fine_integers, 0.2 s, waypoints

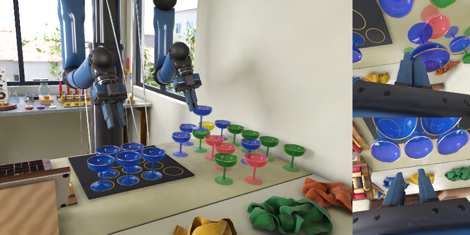R 512 -215 843, 55 0 -84, 0 100 0, 28. L 480 107 860, 42 4 -90, 32 93 19, 6. Base. Camera 1281 -541 1070, -79 56 -24, 57 82 4
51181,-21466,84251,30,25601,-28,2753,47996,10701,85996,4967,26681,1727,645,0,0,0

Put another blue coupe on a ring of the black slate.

51177,-21477,84256,31,25597,-17,2753,47610,6663,85467,7000,26145,1146,0,-11,-9,0
